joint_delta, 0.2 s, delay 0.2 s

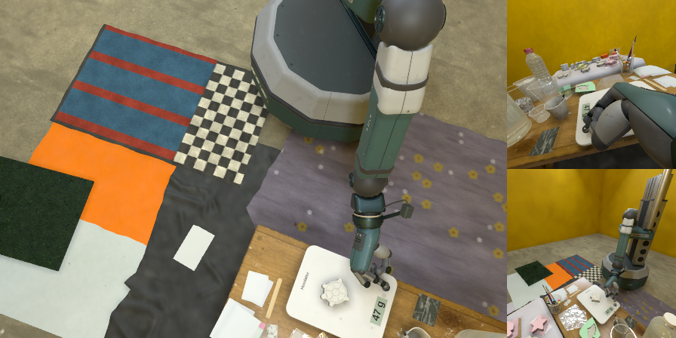R joints -70 82 77 -42 69, 270 685 47, -30 78 -55, 93 36 0, 0, tips 21 44 81, 17 48 125, 6 44 74. Torso joints 282. Camera 547 609 1003, -11 -28 -95, -92 39 -1

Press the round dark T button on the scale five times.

R497546447507503500t500500500i500500500m500500500
